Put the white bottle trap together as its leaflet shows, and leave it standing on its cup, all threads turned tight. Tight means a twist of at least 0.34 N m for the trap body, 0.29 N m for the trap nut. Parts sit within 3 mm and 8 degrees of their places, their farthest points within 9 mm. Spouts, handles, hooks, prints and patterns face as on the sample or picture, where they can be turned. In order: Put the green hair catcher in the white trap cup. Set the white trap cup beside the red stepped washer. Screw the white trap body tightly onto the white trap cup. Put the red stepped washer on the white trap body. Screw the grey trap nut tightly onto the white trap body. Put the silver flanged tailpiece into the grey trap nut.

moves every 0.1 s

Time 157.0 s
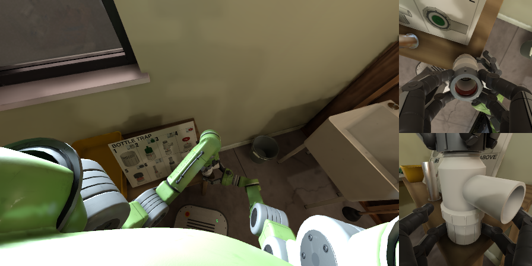C558 R512712317408514538538499593098t519444646i518558646m482529644r482465647e555640251 L510685316501600500586499551034t520525646i518476646m482479645r482523645e458636260

L499497499500513500500t498477491i501532485m501528487r501471487
Lt498480493i501529488m501525490r501475490
Lt498479492i501531487m501527489r501473489
Lt499483494i501525490m501522491r501478491
Lt500494499i500509498m500508498r500492498
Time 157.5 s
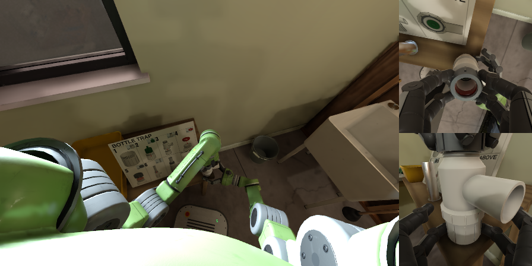C558 R512711317408514538538499593098t519444646i518558646m482529644r482465647e555640251 L510685316501600500588499547034t519526646i518476646m482478646r482523645e458637261

L500497499500499501500t500501500i500499500m500500499r500501500
Li500499500m500499500r500501500e501503501
R500500499 L500497499500499500500t500501500i500499500m500499500r500501500
L499497499500498500500t500501500i500499500m500499500r500501500
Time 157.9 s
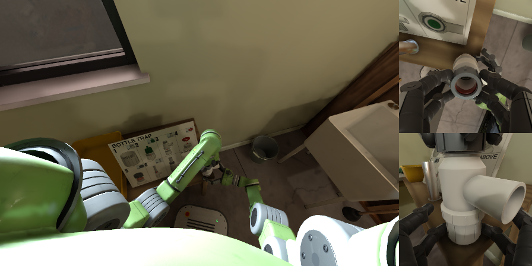C558 R512712317408514537538499593098t519444646i518558646m482529644r482465647e555640251 L510684316500600500588500548040t520529646i518473647m482476646r482526646e459637261

L499497499500494500500t500505500i500495500m500493500r500506500
L499498499500476501500t499508500i500491500m500488500r500510500
L499500499500456501500t499506500r500510500
L499500499501446500500t499502500i500496500m500495500r500505500
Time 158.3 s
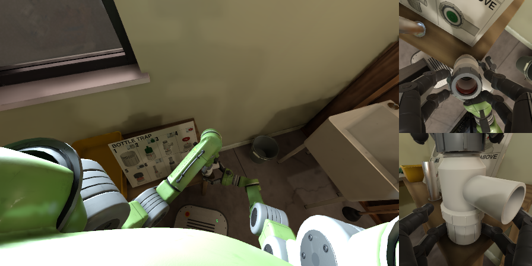C558 R512712317408514537538499593098t519444646i518558646m482529644r482465647e555640251 L510684316499600500559500581055t519536646i518465647m482465646r482535646e459635261

L500500499501444500500r500501501e499496499
L500500499500443500500
L500500499500443499500
L499500499500443499500
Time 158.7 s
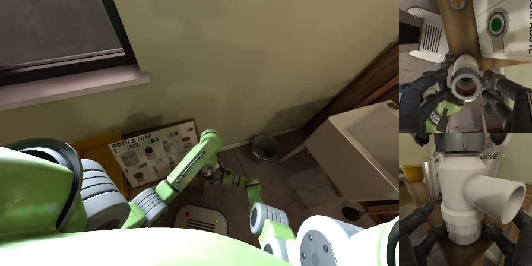C558 R512712317408514537538499593098t519444646i518558646m482529644r482465647e555640251 L510684316500600500481500598054t518535646i518465647m482465646r482535647e458633261

L499499499500444500500
L499499499500444500500
L500500499500443500500e500495500
L500500499500443500500
